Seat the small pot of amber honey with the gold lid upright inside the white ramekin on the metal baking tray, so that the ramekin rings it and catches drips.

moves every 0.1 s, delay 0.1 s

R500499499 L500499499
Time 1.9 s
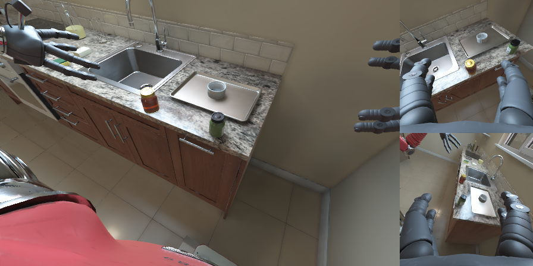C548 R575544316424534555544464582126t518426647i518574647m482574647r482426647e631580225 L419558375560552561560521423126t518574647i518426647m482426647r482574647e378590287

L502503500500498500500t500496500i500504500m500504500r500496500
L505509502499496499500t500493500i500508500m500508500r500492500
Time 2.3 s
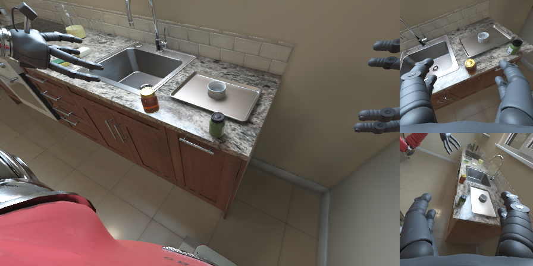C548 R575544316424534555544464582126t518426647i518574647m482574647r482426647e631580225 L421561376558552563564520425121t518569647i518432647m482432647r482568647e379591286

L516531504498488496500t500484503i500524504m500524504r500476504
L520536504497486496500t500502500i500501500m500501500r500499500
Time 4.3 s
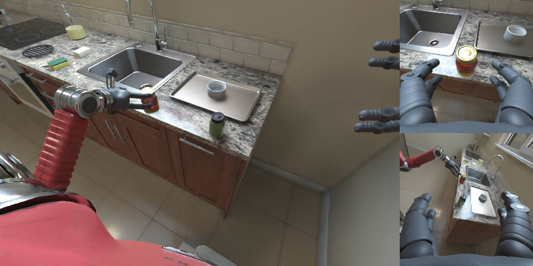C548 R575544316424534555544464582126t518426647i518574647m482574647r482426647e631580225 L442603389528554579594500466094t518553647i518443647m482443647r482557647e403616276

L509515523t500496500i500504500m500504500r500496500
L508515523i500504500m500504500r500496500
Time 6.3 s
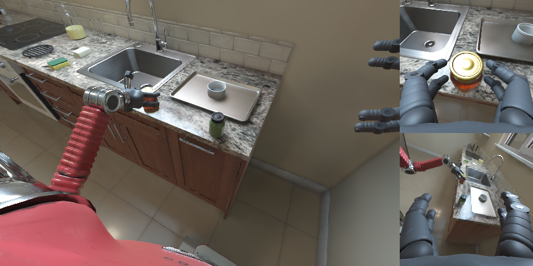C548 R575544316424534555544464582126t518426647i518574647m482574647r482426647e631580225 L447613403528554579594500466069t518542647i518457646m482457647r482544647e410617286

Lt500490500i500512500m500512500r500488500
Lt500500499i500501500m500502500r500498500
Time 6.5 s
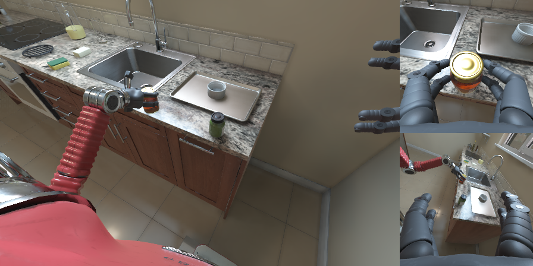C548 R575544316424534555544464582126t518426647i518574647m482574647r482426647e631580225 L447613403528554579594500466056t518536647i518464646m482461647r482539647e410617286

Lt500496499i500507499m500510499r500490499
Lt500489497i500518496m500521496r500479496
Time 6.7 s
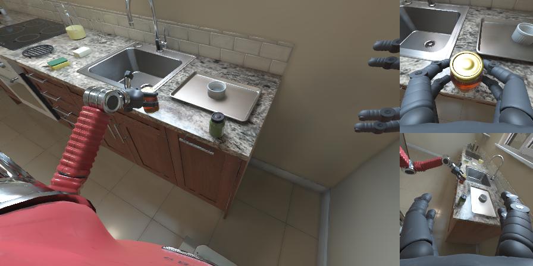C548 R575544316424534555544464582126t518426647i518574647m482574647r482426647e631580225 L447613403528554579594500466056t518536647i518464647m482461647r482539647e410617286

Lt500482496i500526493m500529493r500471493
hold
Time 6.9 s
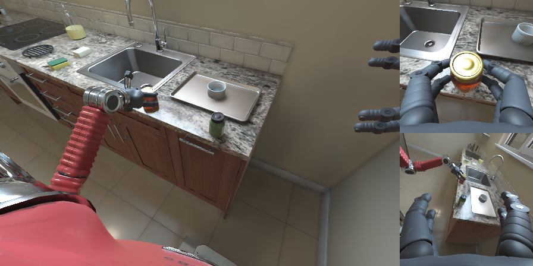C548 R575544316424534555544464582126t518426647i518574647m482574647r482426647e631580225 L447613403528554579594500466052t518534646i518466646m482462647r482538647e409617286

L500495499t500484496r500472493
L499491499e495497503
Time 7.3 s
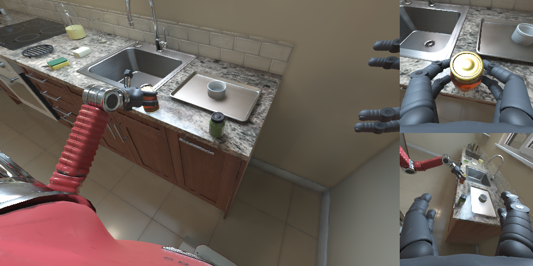C548 R575544316424534555544464582126t518426647i518574647m482574647r482426647e631580225 L447611403528555579594500466051t518534646i518467646m482462647r482538647e409616286

L505464501501501500500
L511458503501503500500
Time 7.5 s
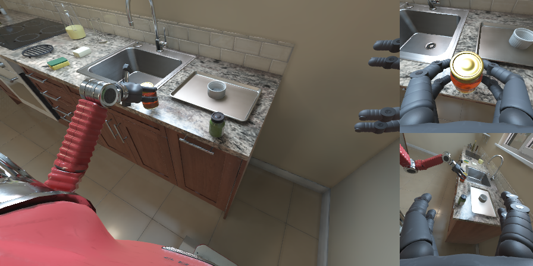C548 R575544316424534555544464582126t518426647i518574647m482574647r482426647e631580225 L448605403528554579594500466051t518534646i518467646m482462647r482538647e408615289

L523462508500504500500
L536469513500506500500
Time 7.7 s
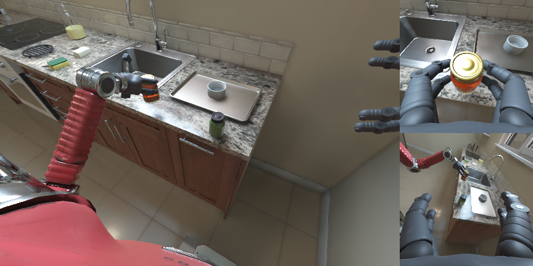C548 R575544316424534555544464582126t518426647i518574647m482574647r482426647e631580225 L451597404530554579593500464051t518534646i518467646m482462647r482538647e408613294

L546479517500507500500
L549489518500508500500
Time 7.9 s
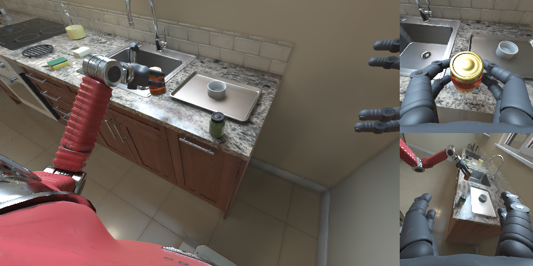C548 R575544316424534555544464582126t518426647i518574647m482574647r482426647e631580225 L460592408534554577591501459051t518534646i518467646m482462647r482538647e410610302

L550495518500509500500
L550497518500510499500
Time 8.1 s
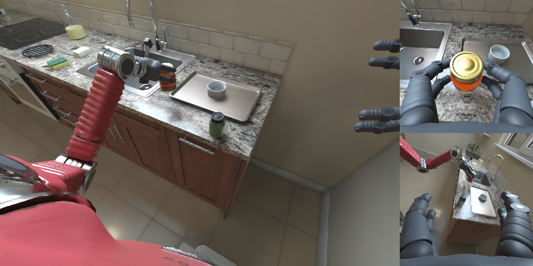C548 R575544316424534555544464582126t518426647i518574647m482574647r482426647e631580225 L471590412538555574589501454051t518534646i518467646m482462647r482538647e415608310

L552497519500510499500
L552498519500509500500
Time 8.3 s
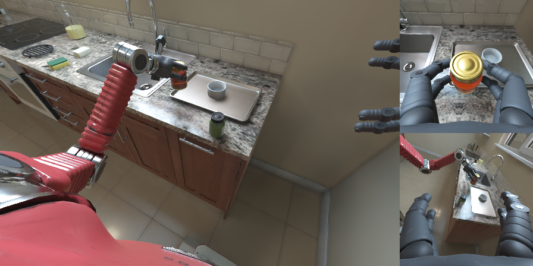C548 R575544316424534555544464582126t518426647i518574647m482574647r482426647e631580225 L482590416544555571585500448051t518534646i518467646m482462647r482538647e421607316

L551498518500509500500e529488523
L551497518500509500500
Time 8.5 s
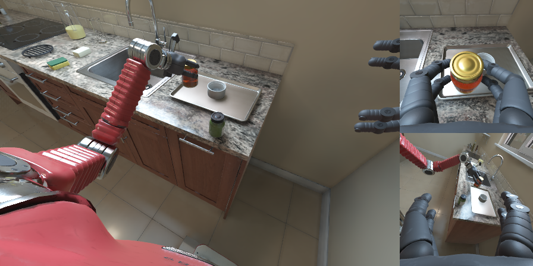C548 R575544316424534555544464582126t518426647i518574647m482574647r482426647e631580225 L494591420548556568582500442051t518534646i518467646m482462647r482538647e428605321

L548498517501509500500
L546500516501508499500
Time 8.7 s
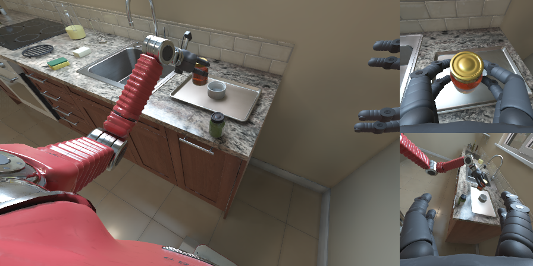C548 R575544316424534555544464582126t518426647i518574647m482574647r482426647e631580225 L505591424552556564578500437051t518534646i518467646m482462647r482538647e434602326

L537503513500506499500
L530505509500504500500
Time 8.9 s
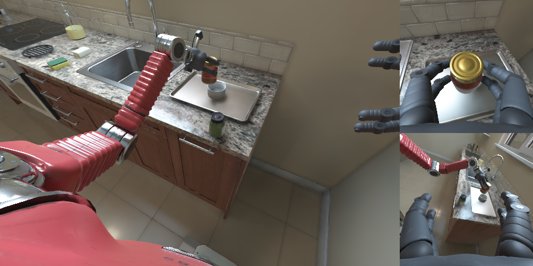C548 R575544316424534555544464582126t518426647i518574647m482574647r482426647e631580225 L514592427556556562574500433051t518534646i518467646m482462647r482538647e441599330

L519507505500502500500
L510508502
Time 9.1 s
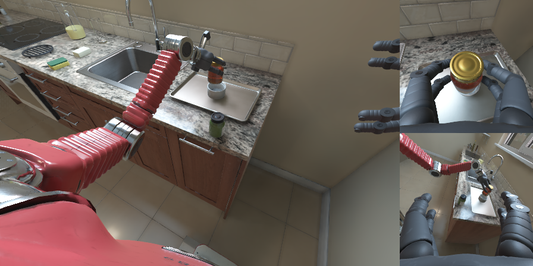C548 R575544316424534555544464582126t518426647i518574647m482574647r482426647e631580225 L520594429557556560572500431051t518534646i518467646m482462647r482538647e446597332

L504505500
L500501499
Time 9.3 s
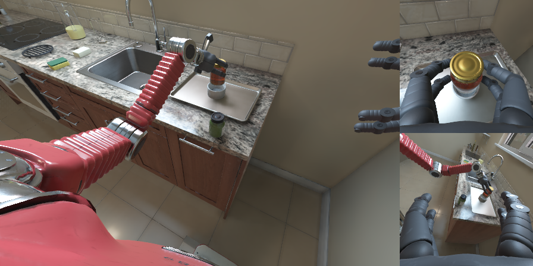C548 R575544316424534555544464582126t518426647i518574647m482574647r482426647e631580225 L522596430557556560572500431051t518534646i518467646m482462647r482538647e448597332

hold
hold
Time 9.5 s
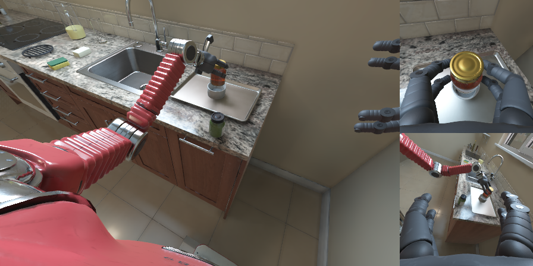C548 R575544316424534555544464582126t518426647i518574647m482574647r482426647e631580225 L522596430557556560572500431051t518534646i518467646m482462647r482538647e448597332

R499498499
hold
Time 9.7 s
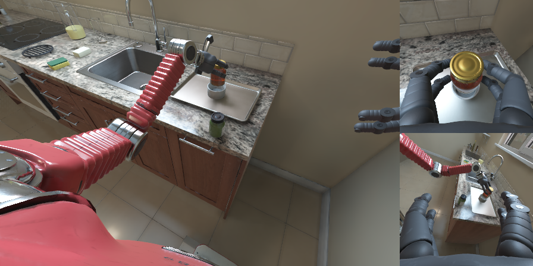C548 R575544316424534555544464582126t518426647i518574647m482574647r482426647e631580225 L522596430557556560572500431051t518534646i518467646m482462647r482538647e448597332

L499496498
L499495498
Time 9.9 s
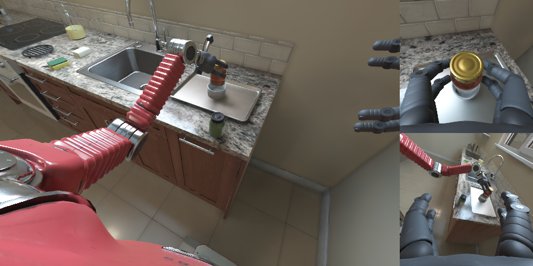C548 R575544316424534555544464582126t518426647i518574647m482574647r482426647e631580225 L522596430557556560572500431051t518534646i518467646m482462647r482538647e448597332

hold
L499496498
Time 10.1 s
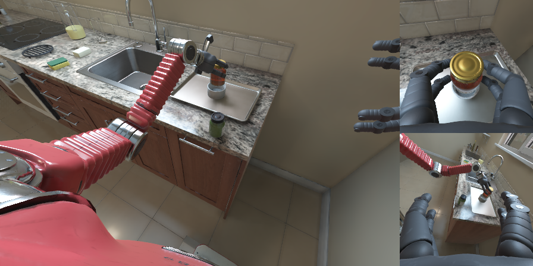C548 R575544316424534555544464582126t518426647i518574647m482574647r482426647e631580225 L522596430557556560572500431051t518534646i518467646m482462647r482538647e448597332

hold
hold
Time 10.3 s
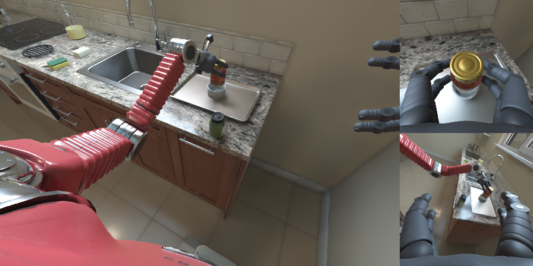C548 R575544316424534555544464582126t518426647i518574647m482574647r482426647e631580225 L522596430557556560572500431051t518534646i518467646m482462647r482538647e448597332

L499503498501500500500
L498509498
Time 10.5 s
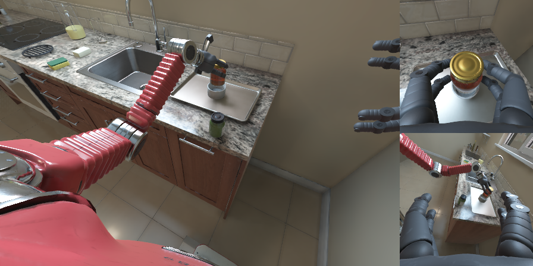C548 R575544316424534555544464582126t518426647i518574647m482574647r482426647e631580225 L522596430557556560572500431051t518534646i518467646m482462647r482538647e448597332

L498513497
L499512498
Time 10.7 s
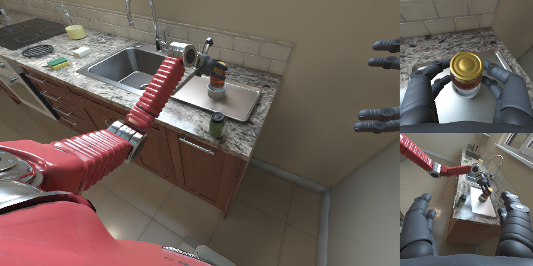C548 R575544316424534555544464582126t518426647i518574647m482574647r482426647e631580225 L521599430557556560572501431051t518534646i518467646m482462647r482538647e448599331

L500513498
L499513499
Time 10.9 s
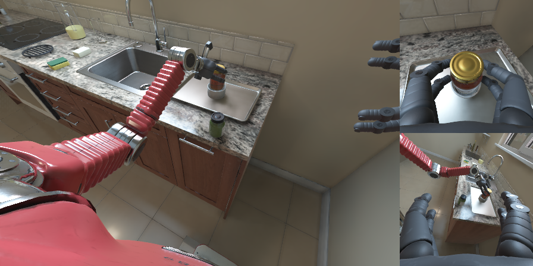C548 R575544316424534555544464582126t518426647i518574647m482574647r482426647e631580225 L521602430557556560572501431051t518534646i518467646m482462647r482538647e448600330

L499512499
L499510498
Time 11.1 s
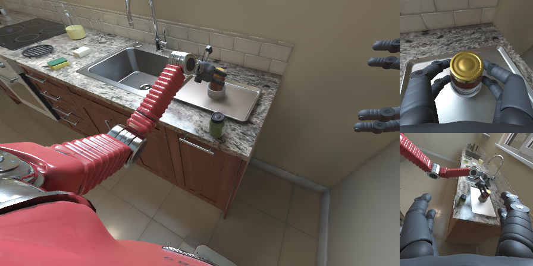C548 R575544316424534555544464582126t518426647i518574647m482574647r482426647e631580225 L521606430557556560572500431051t518534646i518467646m482462647r482538647e447601328

L500507498
L500504498
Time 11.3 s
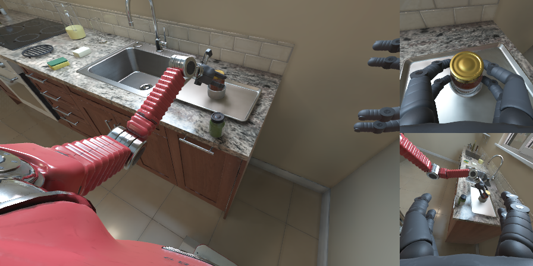C548 R575544316424534555544464582126t518426647i518574647m482574647r482426647e631580225 L521609430557556560572500431051t518534646i518467646m482462647r482538647e447602328

L499501498
hold
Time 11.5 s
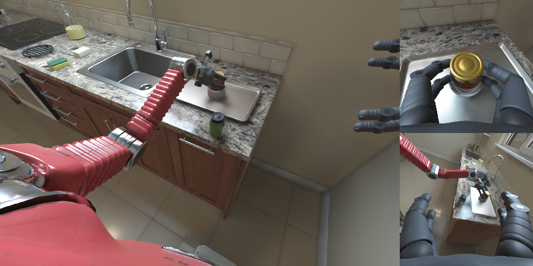C548 R575544316424534555544464582126t518426647i518574647m482574647r482426647e631580225 L521610430557556560572500431051t518534646i518467646m482462647r482538647e447602327

L499498499
hold
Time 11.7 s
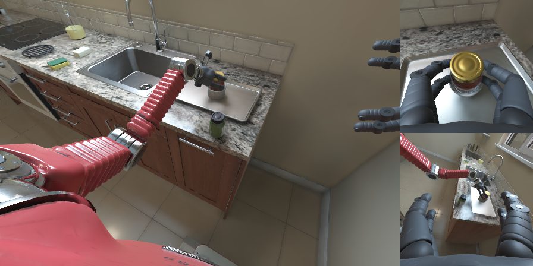C548 R575544316424534555544464582126t518426647i518574647m482574647r482426647e631580225 L521610430557556560572500431051t518534646i518467646m482462647r482538647e447603327

hold
Lt500489498i500517496m500520496r500480496
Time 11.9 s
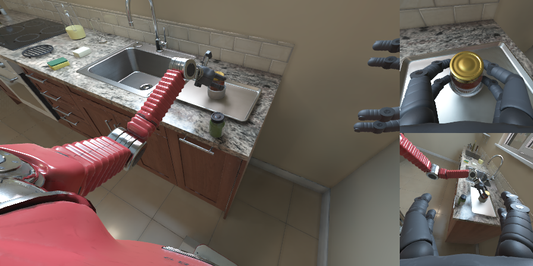C548 R575544316424534555544464582126t518426647i518574647m482574647r482426647e631580225 L521610430557556560572500431051t519534646i518467646m482462647r482538647e447602327

Lt500497499i500505499m500506499r500494499
Lt500501500i500499500m500499500r500501500
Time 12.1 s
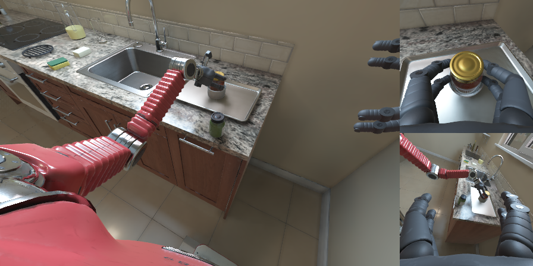C548 R575544316424534555544464582126t518426647i518574647m482574647r482426647e631580225 L521610430557556560572500431051t519534646i518467646m482462647r482538647e447602327

hold
Lt500501500r500501500
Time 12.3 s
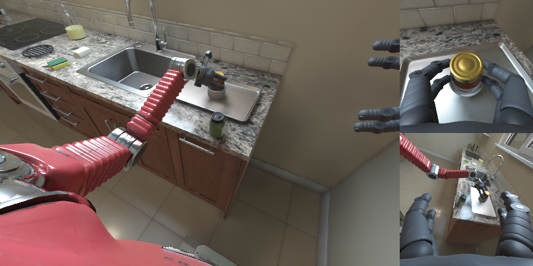C548 R575544316424534555544464582126t518426647i518574647m482574647r482426647e631580225 L521610430557556560572500431054t519535646i518465646m482460647r482539647e447602327

Lt500501500i500499500m500499500
Lt500503500i500497500m500497500r500503500
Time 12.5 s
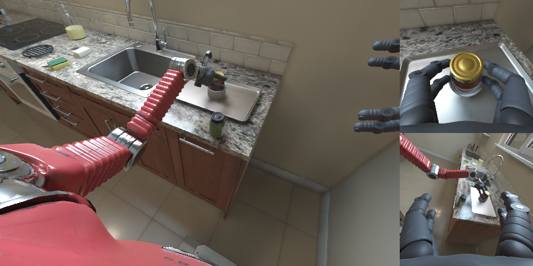C548 R575544316424534555544464582126t518426647i518574647m482574647r482426647e631580225 L521610430557556560572500431056t519536646i518464646m482460647r482540647e447602327

Lt500508500i500491500m500493500r500507500
L499498499t500511500i500489500m500491500r500510500
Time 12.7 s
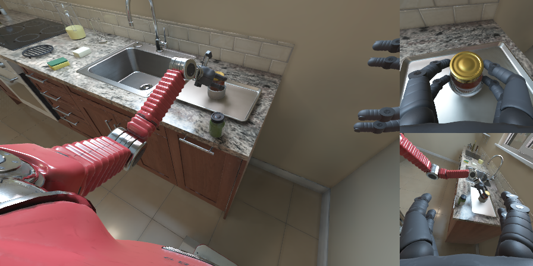C548 R575544316424534555544464582126t518426647i518574647m482574647r482426647e631580225 L521610430557556560572500431059t519538646i518463646m482459647r482541647e447602327

L499497498i500490500r500507500
L496495495m500497500r500503500
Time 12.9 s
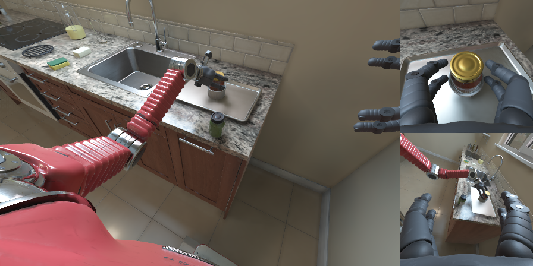C548 R575544316424534555544464582126t518426647i518574647m482574647r482426647e631580225 L521610430557556560572500431073t519545646i518456646m482453647r482547647e447602327

L493492492
L487487487i500499500m500501500r500499500
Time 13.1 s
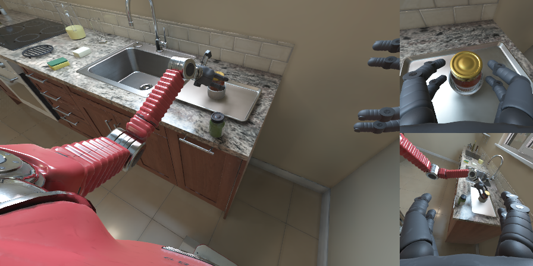C548 R575544316424534555544464582126t518426647i518574647m482574647r482426647e631580225 L520609428557556560572501431079t519547646i518452646m482451647r482549647e447603327

L483480482
L478473476e475503494
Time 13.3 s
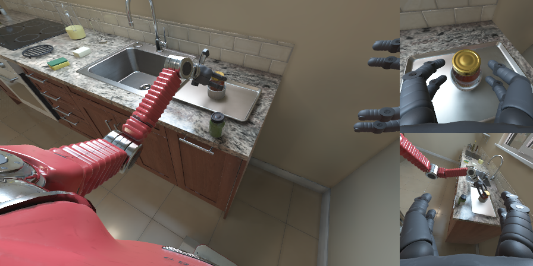C548 R575544316424534555544464582126t518426647i518574647m482574647r482426647e631580225 L517606425557556560572501431080t519548646i518452646m482452647r482548647e444604326

L475467473
L476467475
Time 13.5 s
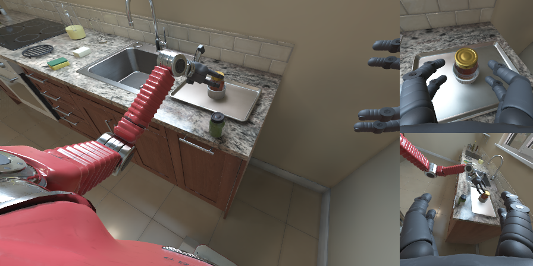C548 R575544316424534555544464582126t518426647i518574647m482574647r482426647e631580225 L512600420557555561572501431080t519548646i518452646m482452647r482548647e439604325

L480469479
L486475485
